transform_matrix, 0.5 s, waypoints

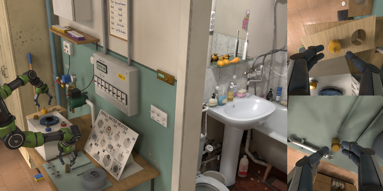R 457 -209 69, -1 0 -100, 37 -93 0, 32, tips 0 -25 146, 12 24 146, -12 24 147. L 649 322 227, 0 0 -100, 92 -40 0, 56, tips 0 37 145, 12 -36 147, -12 -36 146. Base. Camera -408 -1610 1207, 68 62 -40, 67 -74 1
right matrix: 0.931 0.366 -0.006 0.457 0.366 -0.931 -0.002 -0.209 -0.007 0.000 -1.000 0.069; gripper: 0.032; thumb: 0.000 -0.025 0.146; index: 0.012 0.024 0.146; middle: -0.012 0.024 0.147
left matrix: 0.399 0.917 -0.002 0.649 0.917 -0.399 -0.001 0.322 -0.002 -0.001 -1.000 0.227; gripper: 0.056; thumb: 0.000 0.037 0.145; index: 0.012 -0.036 0.147; middle: -0.012 -0.036 0.146
base: 0.000 0.000 0.000

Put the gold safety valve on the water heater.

right matrix: 0.931 0.366 -0.004 0.456 0.366 -0.931 -0.003 -0.209 -0.005 0.001 -1.000 0.064; gripper: 0.024; thumb: 0.000 -0.020 0.146; index: 0.012 0.020 0.146; middle: -0.012 0.019 0.147
left index: 0.012 -0.036 0.146; middle: -0.012 -0.036 0.147
